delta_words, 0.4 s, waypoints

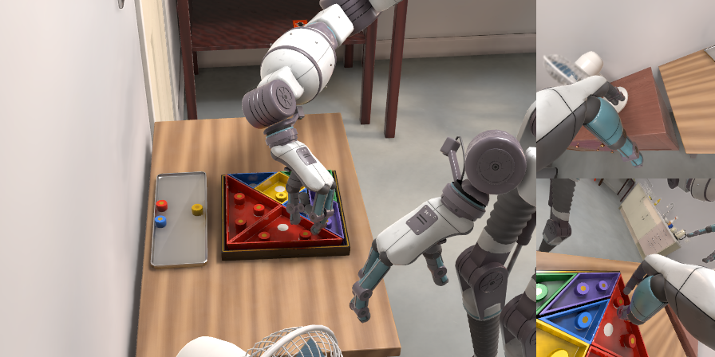R 61 1074 1262, -12 97 -21, 74 -5 -67, 16, tips 21 32 153, 23 84 155, 9 54 88. L 189 885 875, 0 100 0, 91 0 40, 119, tips 21 13 152, 30 -130 154, 6 -130 154. Base. Camera 1132, -1 61 79, 100 1 0

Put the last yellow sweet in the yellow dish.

R left 47 up 22 away 19 cw 6t500500500i500499500m500500505 L away 1t500500500 B500500500
